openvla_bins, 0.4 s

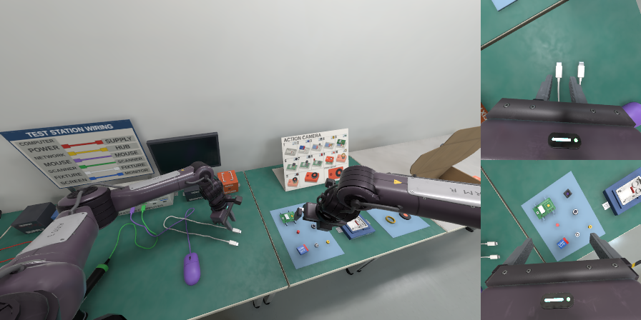R 262 216 573, 8 51 85, 98 14 -17, 110. L -38 271 685, 33 79 51, -32 60 -73, 32. Base. Camera 709, 0 -77 -63

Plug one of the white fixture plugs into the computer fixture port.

128 128 128 128 128 128 255 130 134 134 128 126 127 74 128 128 128
